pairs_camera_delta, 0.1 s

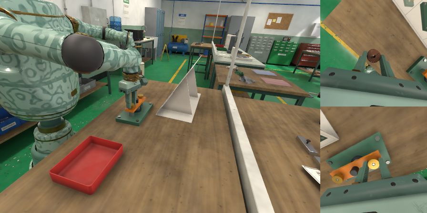R -136 -12 755, -7 89 45, -47 37 -80, 29. L -144 -247 1081, 27 81 52, 28 45 -85, 35. Base. Camera 425, 6 -89 -46

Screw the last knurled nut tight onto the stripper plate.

R: position x=+0 y=+1 z=+0 rotation rx=-2.2 ry=+25.2 rz=+12.7 grip=-10 | L: position x=+0 y=-1 z=+0 rotation rx=+0.0 ry=+0.0 rz=+0.0 grip=-10 | base forward=+0 left=+0 turn_left=+0.0
